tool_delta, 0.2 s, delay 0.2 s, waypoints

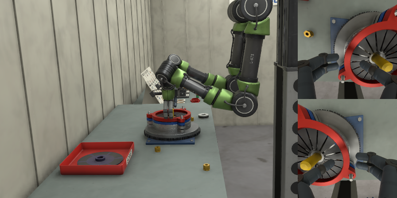R 97 408 1700, -2 100 -5, 14 5 99, 45, tips 0 -36 130, 12 26 130, -12 26 131. L 71 408 1527, 0 100 5, 14 -5 99, 45, tips 0 36 130, 12 -26 131, -12 -26 130. Base. Camera 519, -1 20 98, 100 6 0

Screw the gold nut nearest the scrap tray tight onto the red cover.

R503517457500499500491t500508500i500500500m500500500 L497483458500499499492t500493500i500500500m500499500 B500500500
